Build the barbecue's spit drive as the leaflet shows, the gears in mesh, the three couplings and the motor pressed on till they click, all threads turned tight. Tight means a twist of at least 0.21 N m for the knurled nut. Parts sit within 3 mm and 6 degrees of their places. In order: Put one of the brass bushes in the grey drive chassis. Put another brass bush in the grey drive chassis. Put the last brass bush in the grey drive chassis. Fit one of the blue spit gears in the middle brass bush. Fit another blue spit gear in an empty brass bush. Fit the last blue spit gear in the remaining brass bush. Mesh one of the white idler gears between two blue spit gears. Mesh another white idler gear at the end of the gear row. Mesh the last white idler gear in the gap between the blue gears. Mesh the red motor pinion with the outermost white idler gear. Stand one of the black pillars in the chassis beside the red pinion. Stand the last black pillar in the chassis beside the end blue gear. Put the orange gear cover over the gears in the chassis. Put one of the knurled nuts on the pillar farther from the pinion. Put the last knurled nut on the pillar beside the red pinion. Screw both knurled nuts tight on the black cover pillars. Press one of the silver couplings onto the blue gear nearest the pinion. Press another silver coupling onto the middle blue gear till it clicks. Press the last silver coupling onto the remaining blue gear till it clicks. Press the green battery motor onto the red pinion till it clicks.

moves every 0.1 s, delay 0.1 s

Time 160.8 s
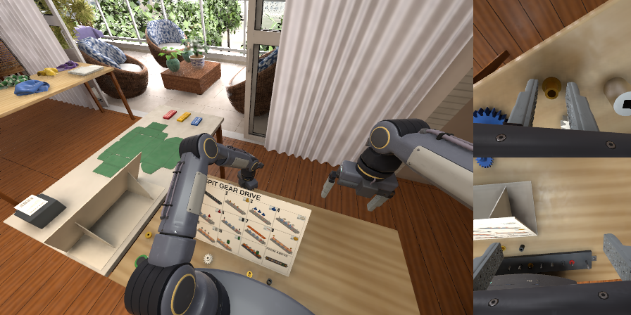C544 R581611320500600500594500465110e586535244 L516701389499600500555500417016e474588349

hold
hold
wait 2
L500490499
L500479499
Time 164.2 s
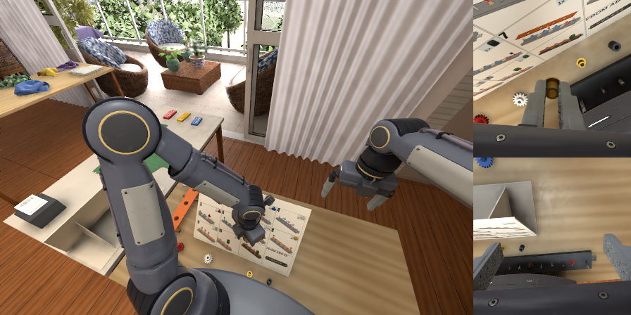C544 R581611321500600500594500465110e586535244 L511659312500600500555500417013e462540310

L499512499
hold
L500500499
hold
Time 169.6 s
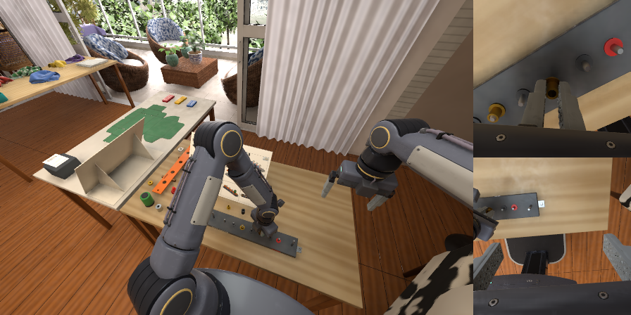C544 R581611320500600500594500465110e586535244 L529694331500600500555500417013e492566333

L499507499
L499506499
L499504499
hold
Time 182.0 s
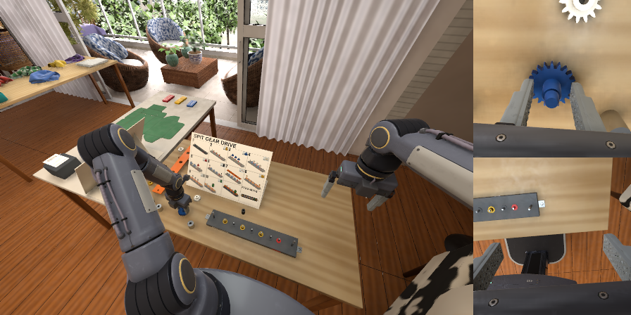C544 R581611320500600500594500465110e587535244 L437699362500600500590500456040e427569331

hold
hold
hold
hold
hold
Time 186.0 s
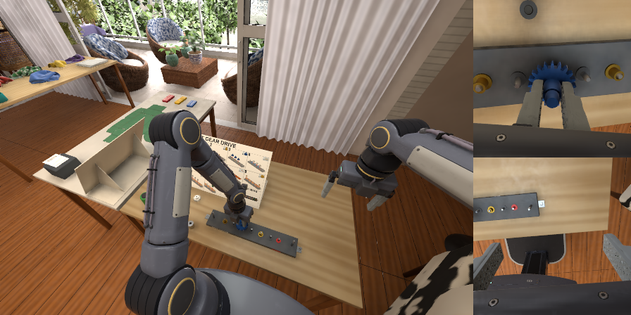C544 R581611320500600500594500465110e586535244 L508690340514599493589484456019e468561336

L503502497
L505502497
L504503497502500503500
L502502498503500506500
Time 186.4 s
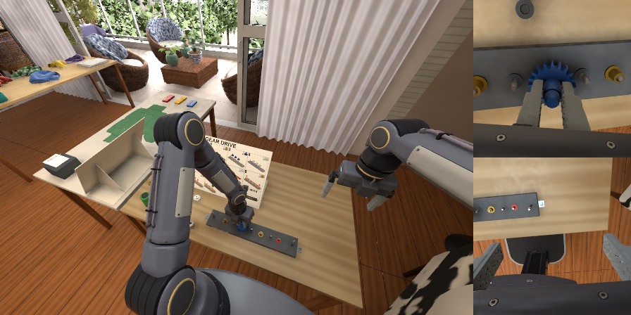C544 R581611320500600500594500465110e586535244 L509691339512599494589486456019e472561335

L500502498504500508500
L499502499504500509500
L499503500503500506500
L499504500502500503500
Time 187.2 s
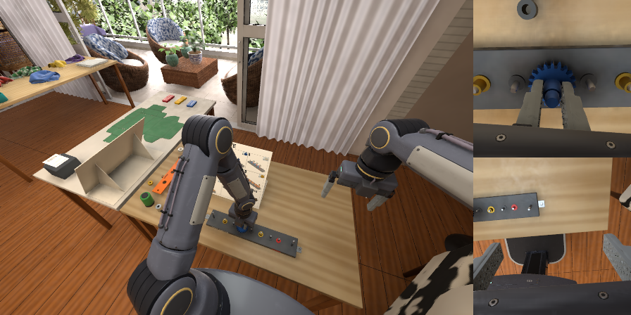C544 R581611320500600500594500465110e586535244 L509694339500600500590500456019e486561331

hold
hold
L499499500500500500510
L499499500500500500509
hold
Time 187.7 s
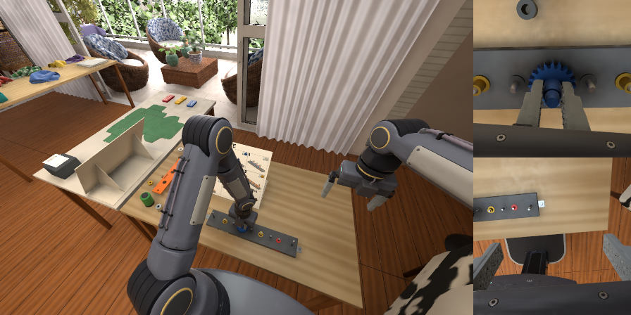C544 R581611320500600500594500465110e586535244 L509694339500600500590500456019e486561331

hold
hold
hold
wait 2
L500491499
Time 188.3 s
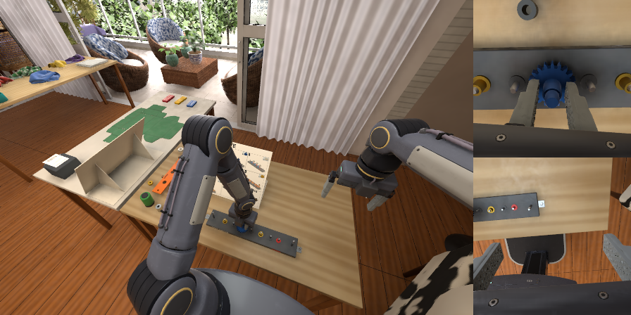C544 R581611320500600500594500465110e586535244 L509694339500600500590500456028e486561331

L500482499e485489495
L499472497e477482490
L497466495
L495460487
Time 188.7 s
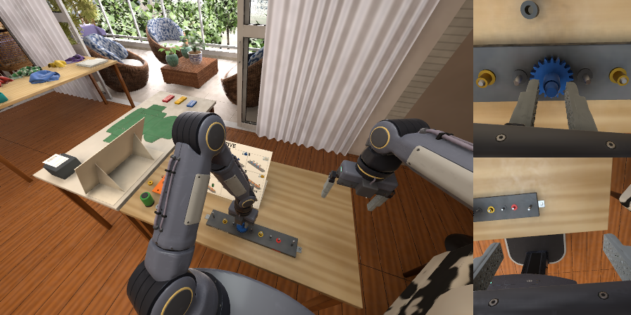C544 R581611320500600500594500465110e586535244 L509686338500600500590500456028e478554327

L492458477
L490462468
L488466463
L488474464
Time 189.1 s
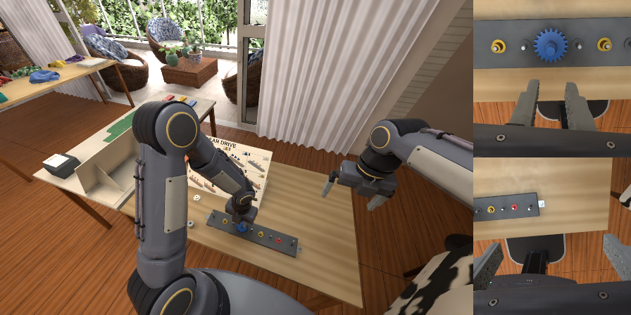C544 R581610320500600500594500465110e586535244 L506669329500600500590500456028e467542313

L489481467
L492490474
L494496481
L496499490
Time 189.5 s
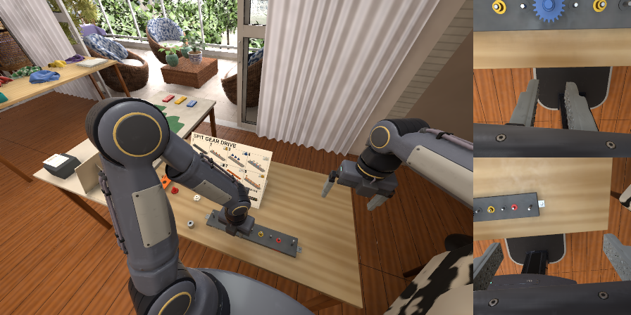C544 R581610321500600500594500465110e586535244 L502662317500600500590500456028e462537305

hold
hold
hold
B503501500
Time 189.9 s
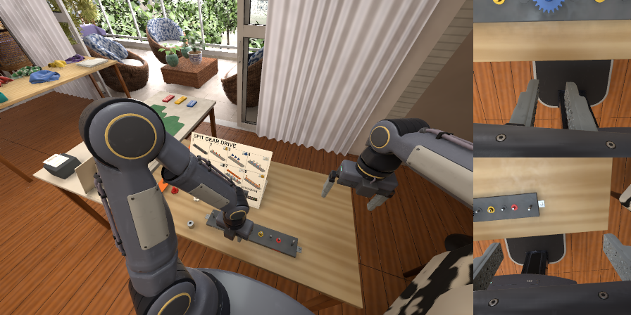C544 R581610321500600500594500465110e586535244 L501662315500600500590500456028e461537304

B512502500
B525505500
B538507500
B549509500
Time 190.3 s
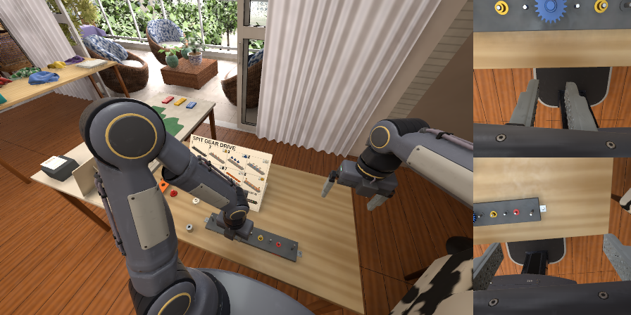C544 R581610321500600500594500465110e586535245 L501662316500600500590500456028e462537306

B557511500
B563512500
B563512500
B562512500
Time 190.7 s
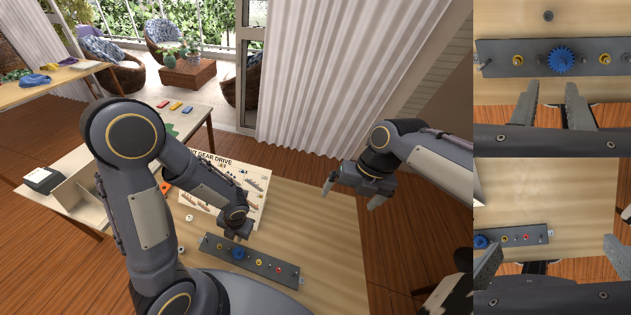C544 R581611321500600500594500465110e586535244 L501662315500600500590500456028e461537304

B558512500
B551510500
B540508500
B527505500
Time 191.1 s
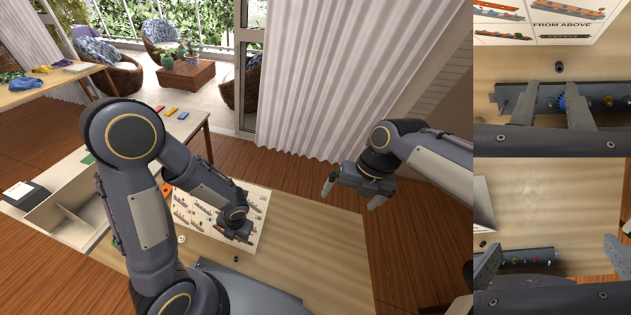C545 R580611320500600499594500465110e586535243 L501663314500600499590500456028e461537303

B514503500
L500499498
hold
hold
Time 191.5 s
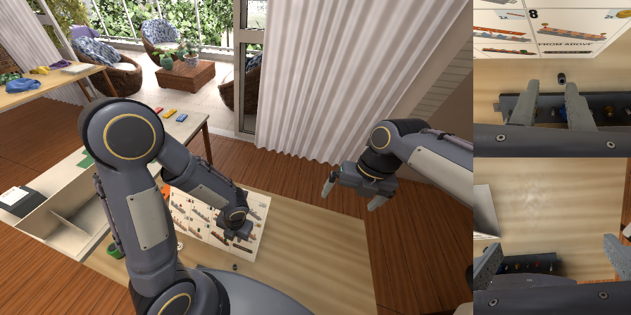C544 R580610320500600500594500465110e586535244 L501662315500600500590500456028e461537304

hold
hold
hold
hold
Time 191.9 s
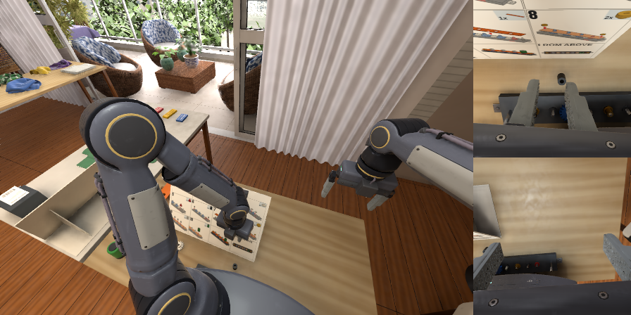C544 R581611321500600500594500465110e586535244 L501662315500600500590500456028e461537304

L499490499499500500512
L500480500498499501500
L500469502498499501500
L501460504497498502500
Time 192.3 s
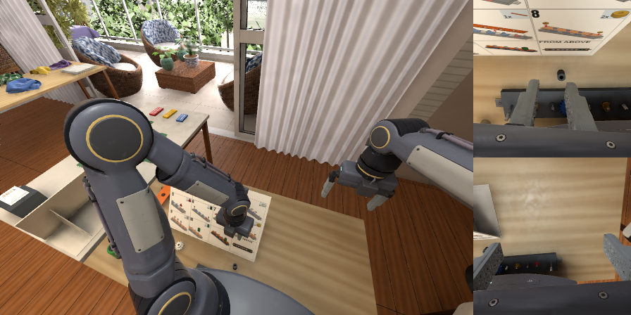C544 R581611321500600500594500465110e586535244 L501655316499600498590500457028e455536300

L501454509496498502500
L503451515495498502500
L504452524495498502500
L506457531495498502500
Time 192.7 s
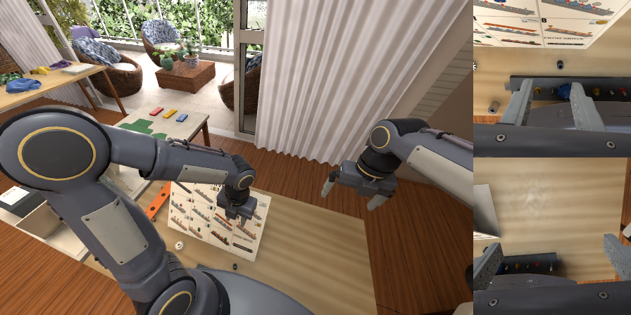C544 R581610321500600500594500465110e586535244 L503635322497600492591499459040e448535294

L508467540495498503500
L509477547495498503500
L509492550496498502500
L509504551496498502500
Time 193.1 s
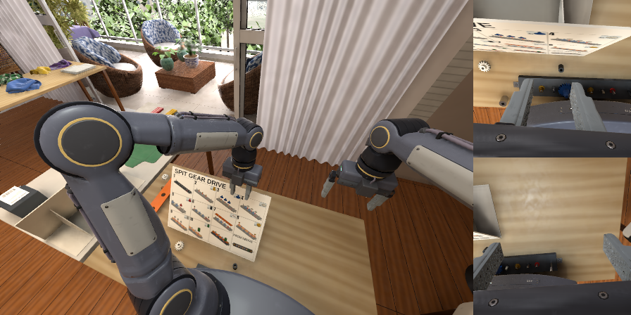C544 R581611321500600500594500465110e586535244 L506625341494599484592499462040e455537303

L509516549496498502500
L509524546496498502500
L508532542496498502500
L507538538496498502500
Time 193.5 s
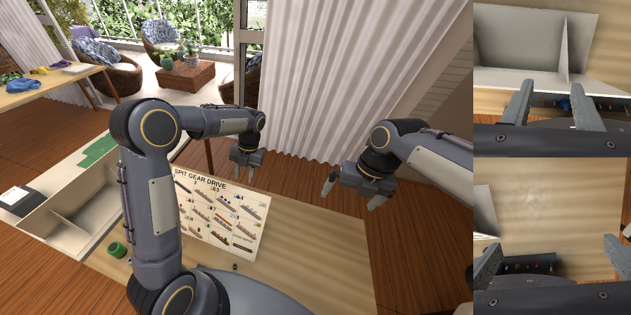C544 R581610320500600500594500465110e586535244 L510634360492597477594500465040e467546320

L506543532496497502500
L505547528496497502500
L505550523496498501500
L504552519496498501500
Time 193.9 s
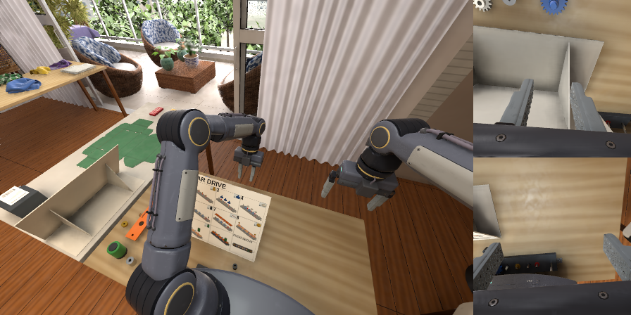C544 R581610320500600500594500465110e586535244 L512653372490595470595500468040e476562335

L502553514496498501500
L502552510496498501500
L501549506497498501500
L500542503498498501500
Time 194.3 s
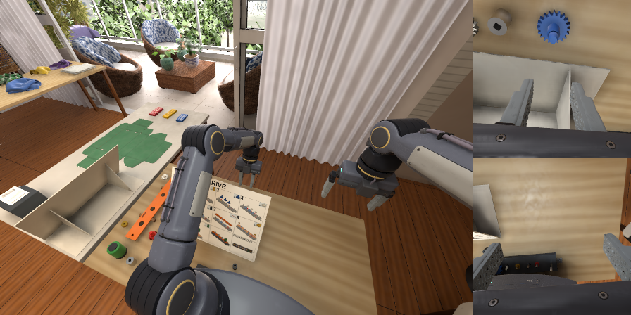C544 R580610320500600500594500465110e586535243 L513675377489592463596500471040e482579344

L500531500498499501500
L500522499498499501500
L500511499
hold
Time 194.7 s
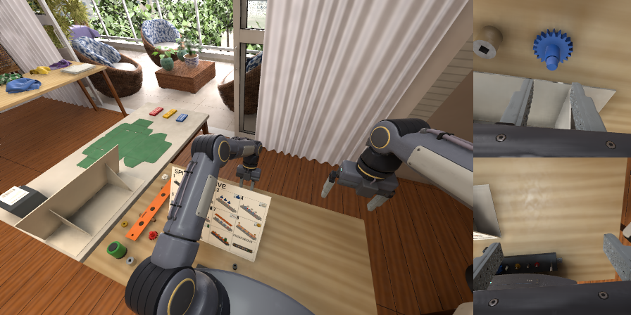C544 R580610320500600500594500465110e586535243 L513685378488591461596500472040e484587347

hold
hold
L499509500
L499520500
L499526499
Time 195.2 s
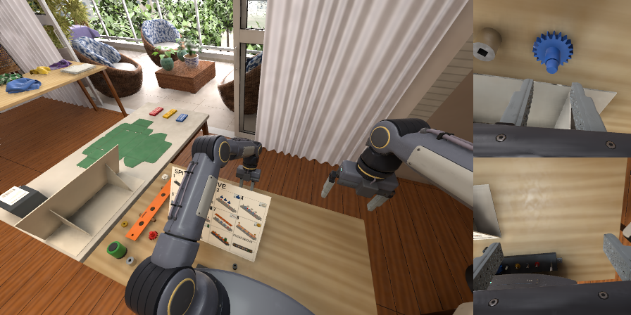C544 R580610320500600500594500465110e586535244 L513688378489591461596500472040e484590348

L500523499
L500517499
L499512499
L499505500
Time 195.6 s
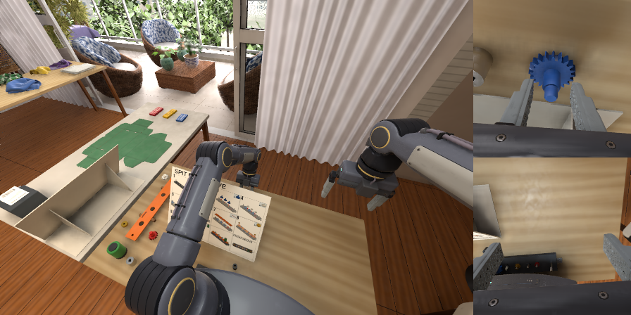C544 R580610320500600500594500465110e586535244 L514697378489591461596500472040e485595349

hold
hold
L500499499500500500460
hold
hold
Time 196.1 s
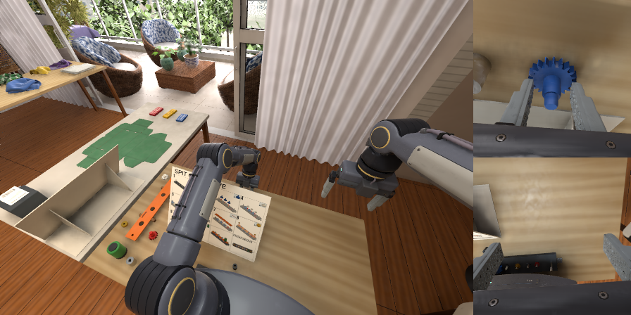C544 R580610320500600500594500465110e586535244 L513698378489591461596500472040e486596349

hold
hold
hold
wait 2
L500491499
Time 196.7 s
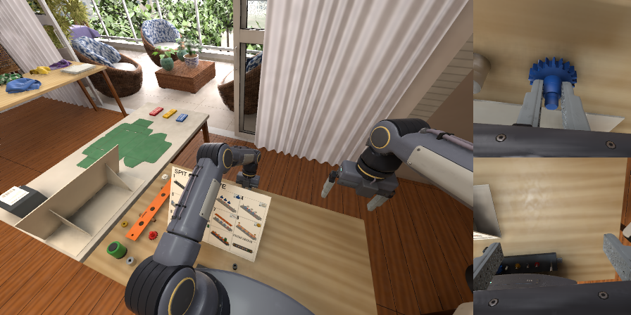C544 R580610320500600500594500465110e586535244 L513698378489591461596500472019e486596349

L501482498
L509475497
L519473494
L531474489
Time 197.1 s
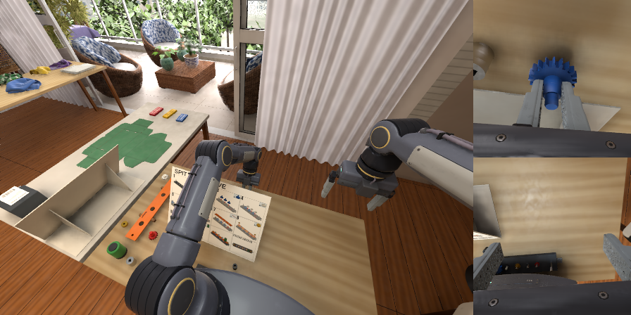C544 R581610320500600500594500465110e586535244 L516690377489591461596500472019e487590347

L539475485
L544477480
L544479476
L542482471
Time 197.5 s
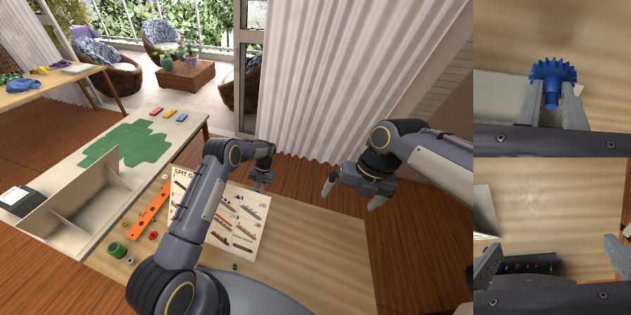C544 R580610320500600500594500465110e586535244 L532681371488591461596500472019e495586342

L540484467
L537486463
L533488460
L530490455
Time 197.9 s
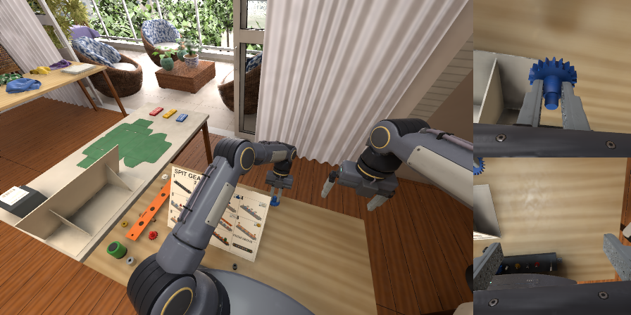C544 R580611320500600500594500465110e586535244 L549674357488591461596500472019e503581336

L525493454
L520496456e508489488
L514500463
L509504472
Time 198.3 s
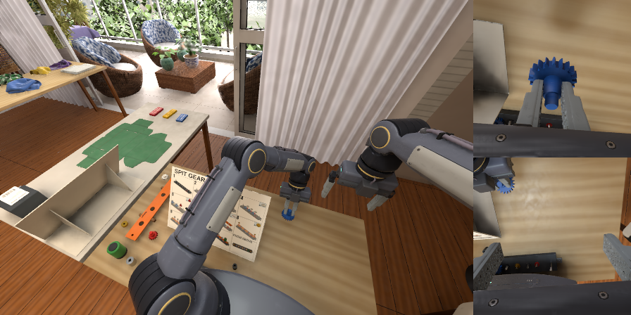C544 R580611320500600500594500465110e586535244 L559672339488591461596500472019e508576330

L504506482
L501504491
L500501497
hold
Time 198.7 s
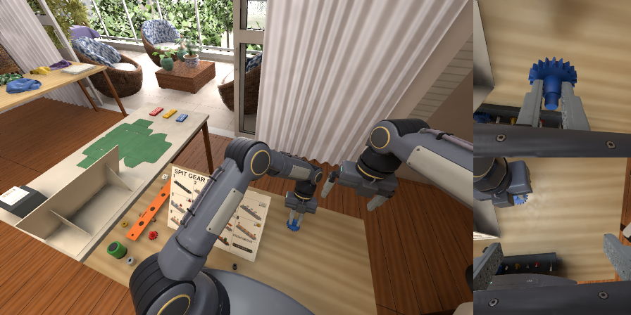C544 R580611320500600500594500465110e586535244 L561675332488591461596500472019e509576329

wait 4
L498499500
hold
hold
hold
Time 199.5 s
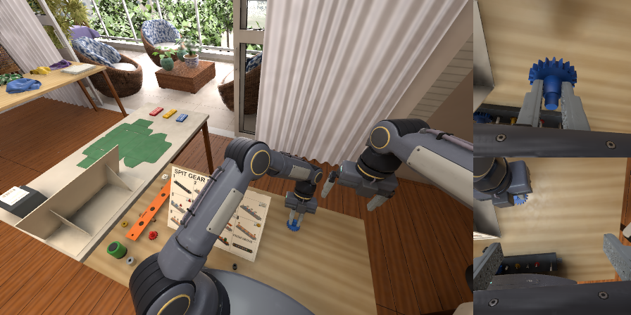C544 R580611320500600500594500465110e586535244 L561675332489591461596500472019e509576329

B497499500
B488498500
L499499498 B475495500
B462493500
B451490500
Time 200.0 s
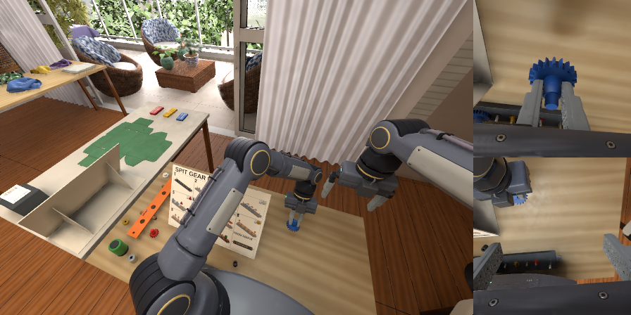C545 R580611320500600500594500465110e585535240 L561675331489591460596500472019e508575325

B443489501
B437487501
B436487500
B437487500
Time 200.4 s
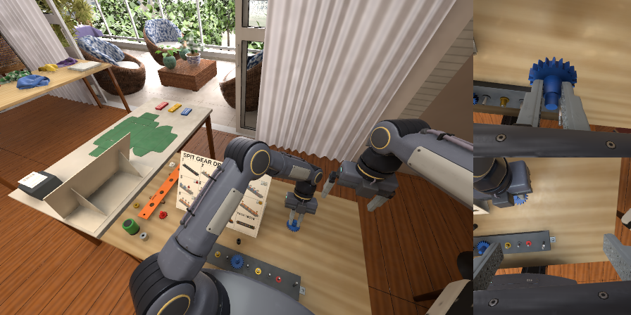C544 R580611320500600500594500465110e586535240 L561674332489591461596500472019e508576326

B442489500
B450491500
B462493500
B473494500
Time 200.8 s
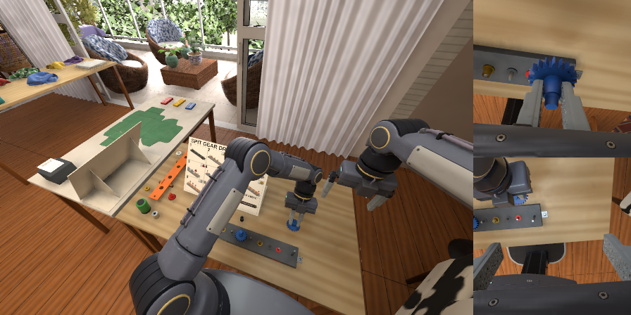C544 R581611321500600500594500465110e586535243 L561674333489591461596500472019e509576329

B487497500
hold
hold
hold
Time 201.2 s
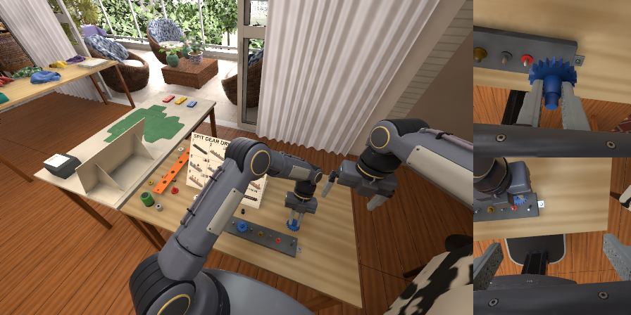C544 R581611321500600500594500465110e586535244 L561675333488591461596500472019e509576330

hold
hold
hold
hold
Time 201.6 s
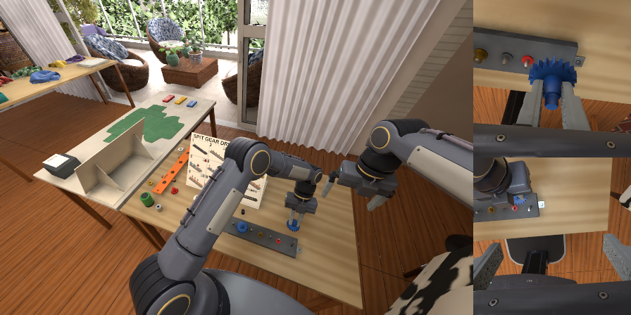C544 R580611320500600500594500465110e586535244 L561675332488591461596500472019e509576329

R507502503 L491501499500501499500
R516505507 L482504498499502498500
R527508512 L471507498499503496500
R533511515 L463510498498504495500
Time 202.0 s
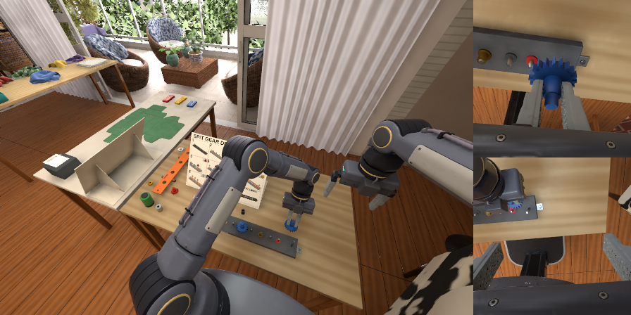C544 R585612323500600500594500465110e587536247 L556676332490591460595498470019e504573331

R535513516 L456512498498505495500
R534514515 L452514497498505494500
R526513512 L455514497498505495500
R517511507 L461513497498505495500
